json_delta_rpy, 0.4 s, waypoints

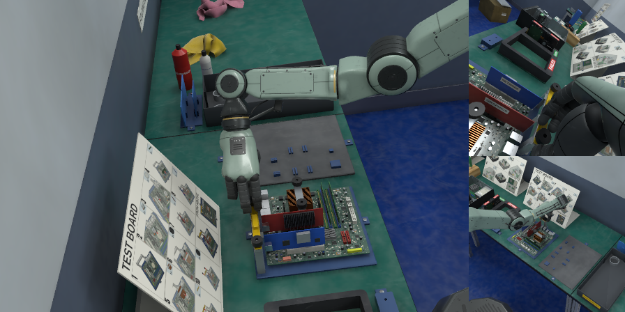R 718 107 108, 0 0 -100, -13 99 0, 30, tips 20 32 149, 31 81 149, 8 81 149, -13 48 79. Base. Camera 490 1070 991, 20 -77 -61, -98 -16 -12

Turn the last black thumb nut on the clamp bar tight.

{"arm": {"position": {"x": 0.4, "y": -0.3, "z": 0.4}, "rotation": {"roll": -0.1, "pitch": 0.0, "yaw": -0.2}, "grip": 0.20, "thumb": {"thumb_x": 0.0, "thumb_y": 5.0, "thumb_z": 0.0}, "index": {"index_x": -1.0, "index_y": -4.0, "index_z": 0.0}, "middle": {"middle_x": 0.0, "middle_y": -4.0, "middle_z": 0.0}, "ring": {"ring_x": 0.0, "ring_y": -0.1, "ring_z": 0.0}}, "base": {"forward": -0.1, "left": 0.0, "turn_left": 0.0}}
